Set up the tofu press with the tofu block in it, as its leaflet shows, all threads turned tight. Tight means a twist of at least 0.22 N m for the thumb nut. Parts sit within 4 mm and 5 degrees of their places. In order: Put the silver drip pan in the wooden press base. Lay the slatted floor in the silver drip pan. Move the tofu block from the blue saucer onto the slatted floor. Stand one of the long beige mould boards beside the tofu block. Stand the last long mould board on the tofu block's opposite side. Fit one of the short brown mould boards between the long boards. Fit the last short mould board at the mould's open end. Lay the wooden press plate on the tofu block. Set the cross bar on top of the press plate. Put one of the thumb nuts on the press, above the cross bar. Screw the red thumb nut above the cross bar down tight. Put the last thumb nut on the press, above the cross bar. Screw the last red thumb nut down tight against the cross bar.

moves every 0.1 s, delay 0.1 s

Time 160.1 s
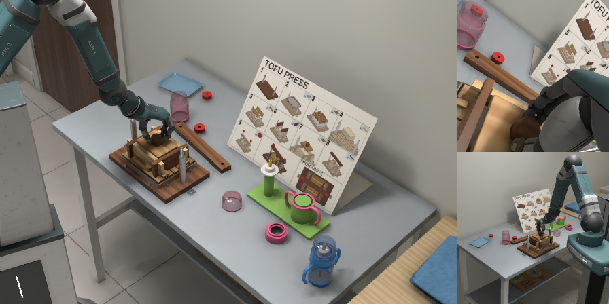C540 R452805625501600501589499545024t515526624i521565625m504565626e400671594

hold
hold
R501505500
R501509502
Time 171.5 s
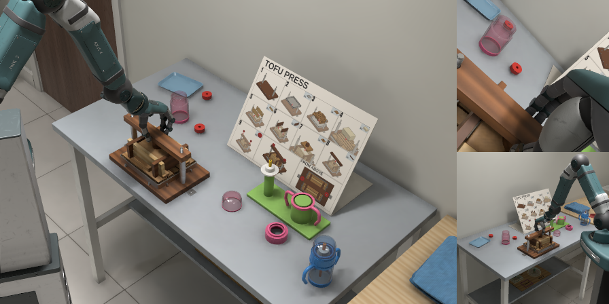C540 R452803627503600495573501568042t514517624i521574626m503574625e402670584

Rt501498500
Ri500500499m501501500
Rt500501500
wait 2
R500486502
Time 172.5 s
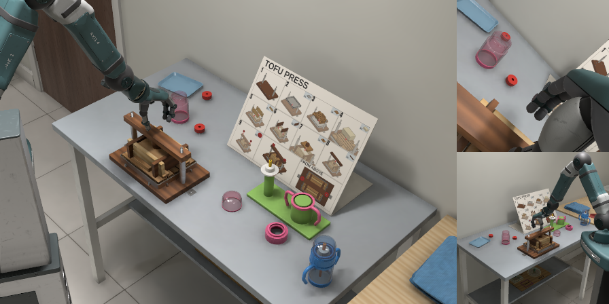C540 R455795639503600496570501571052t515513624i521580625m504580625e399668584

R510505554501495501500
R509506555501495501500
R509506555501495500500
R509506555502496500500
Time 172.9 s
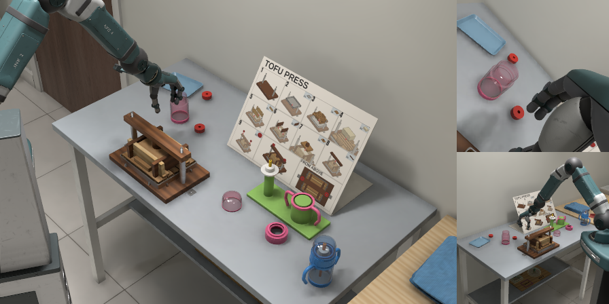C540 R459798663502600497565501576052t515513624i521580625m504580625e402677595

R509506555502496501500
R509506555501497501500
R509506555502497500500
R510507555502497500500
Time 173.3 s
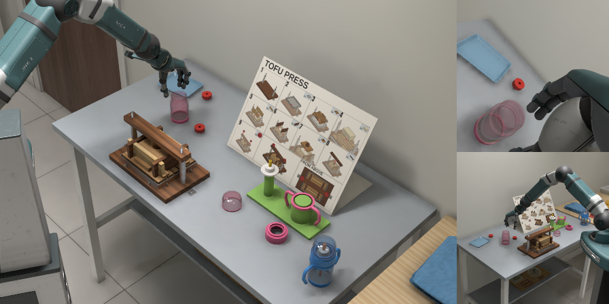C540 R463800686500600499561501579052t515513624i521580625m504580625e405691606

R509506553
R508505543501498500500
R505504530501499500500
R502502515
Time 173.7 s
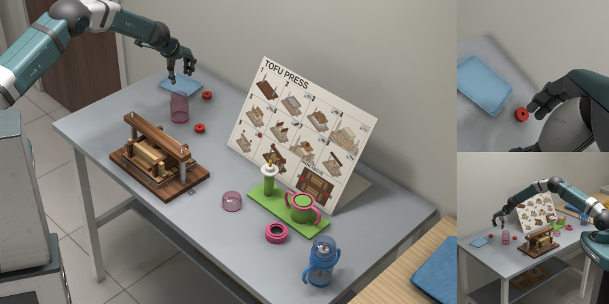C540 R465802702499600499559501581052t515513624i521580625m504580625e406706614

R500500505
hold
hold
B501500499
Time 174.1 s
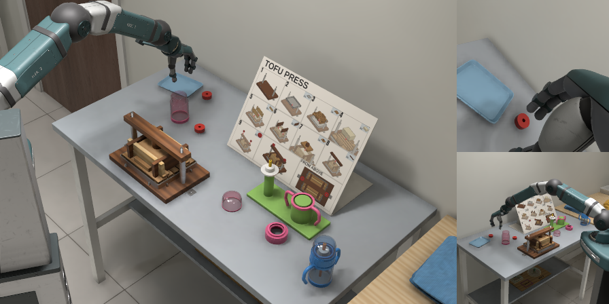C540 R465802703499600500559500581052t515513624i521580625m504580625e406707615

B509500494
R500500501 B524500483
B540499468
R501503502 B549498457
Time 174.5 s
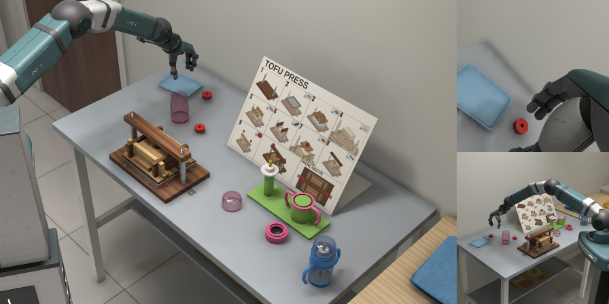C540 R469802708499600500562500579052t515513624i521580625m504580625e407707622

R502501500 B552497457
B548498462
B538498470
B523499481
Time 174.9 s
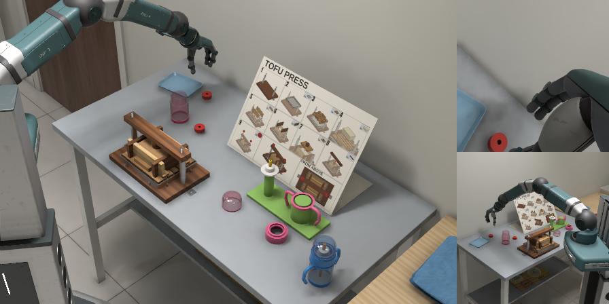C540 R483803716499600500570500571052t515513624i521580625m504580625e412707637

R500499498
R499498498
hold
hold
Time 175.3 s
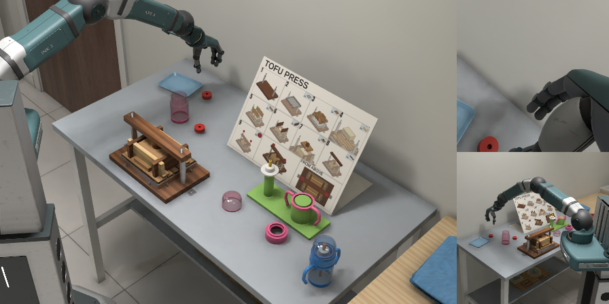C540 R485802716499600500571500570052t515513624i521580625m504580625e413707638

hold
hold
hold
hold
